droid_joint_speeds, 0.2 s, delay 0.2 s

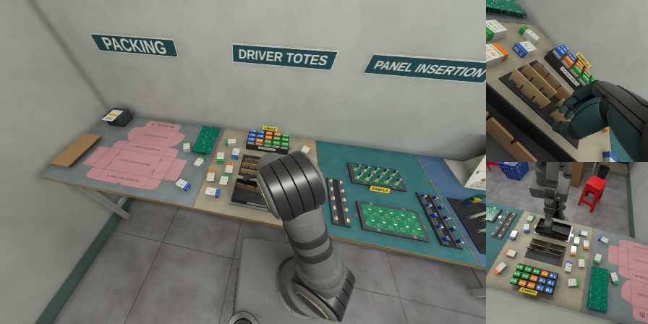R joints -56 28 -35 129 39 -11 -5, 467 125 98, 9 1 -100, 99 -10 9, 15, tips 13 26 105, 18 53 105, 4 53 105. Torso joints 541. Base. Camera 14 168 753, 62 7 -78, 12 -99 0

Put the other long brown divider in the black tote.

[0.51, 0.58, 0.15, -0.97, -0.05, 0.51, 0.00, 0.83, 0.000, 0.000, 0.000, 0.000, 0.000, 0.000, 0.000, 0.000, 0.000, 0.000, 0.000, 0.000, 0.00]
